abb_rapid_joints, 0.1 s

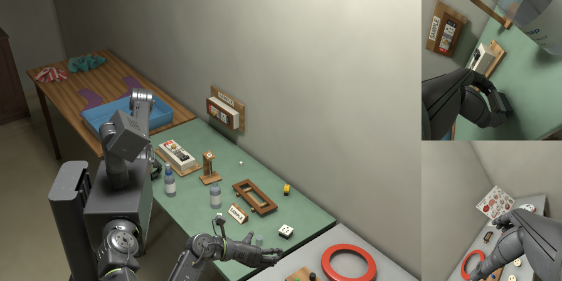R joints 57 75 -34 139 49 -65 133, 494 -212 406, 58 72 -37, 75 -65 -9, 81, tips 13 -10 103, 18 89 104, 3 90 105, -11 90 102, -24 88 86. L joints 3 114 -108 121 135 58 -18, 48 591 38, -13 29 -95, -79 -61 -7, 40, tips 13 -13 105, 20 -65 105, 5 -65 105, -8 -34 52, -18 -33 47. Torso joints 708. Base. Camera 384 -1130 1378, -3 83 -56, 100 1 -4
T_ROB_R: MoveAbsJ [57.0,75.4,-34.5,138.7,49.4,-64.5,133.5], vmax, fine, tool0;
T_ROB_R: g_MoveTo 80.6;
T_ROB_R: Set_thumb [12.5,-10.4,103.3];
T_ROB_R: Set_index [17.7,89.0,104.3];
T_ROB_R: Set_middle [3.3,89.6,105.3];
T_ROB_R: Set_ring [-10.5,89.9,102.2];
T_ROB_R: Set_little [-23.6,87.9,85.7];
T_ROB_L: MoveAbsJ [2.8,114.1,-108.3,121.0,135.1,58.3,-18.0], vmax, fine, tool0;
T_ROB_L: g_MoveTo 39.6;
T_ROB_L: Set_thumb [12.7,-13.0,104.7];
T_ROB_L: Set_index [19.6,-65.1,105.4];
T_ROB_L: Set_middle [4.8,-65.2,105.4];
T_ROB_L: Set_ring [-8.3,-33.9,51.8];
T_ROB_L: Set_little [-17.8,-33.0,46.7];
Set_torso [707.7];
Set_base [0.0,0.0,0.0];

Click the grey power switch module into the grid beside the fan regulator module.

T_ROB_L: MoveAbsJ [2.4,120.3,-104.7,120.6,133.8,51.3,-15.6], vmax, fine, tool0;
T_ROB_L: g_MoveTo 25.2;
T_ROB_L: Set_thumb [14.7,-37.0,98.7];
T_ROB_L: Set_index [18.7,-52.9,103.5];
T_ROB_L: Set_middle [4.4,-53.1,102.4];
T_ROB_L: Set_ring [-8.3,-33.9,50.8];
T_ROB_L: Set_little [-16.8,-34.0,45.0];
Set_base [0.0,0.1,0.0];
